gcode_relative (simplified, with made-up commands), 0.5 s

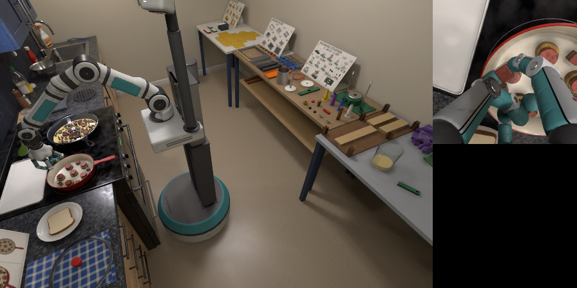R 703 4 229, 14 -8 -99, -83 53 -16, 39, tips 0 28 100, 16 -3 148, 16 22 108, -16 22 108, -13 -5 146. Base. Camera 145 1137 1125, -24 -68 -70, -92 39 -7

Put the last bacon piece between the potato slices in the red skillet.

G91 G1 X-24.3 Y-9.8 Z-19.4 A0.6 B0.7 C-1.9 S39.1
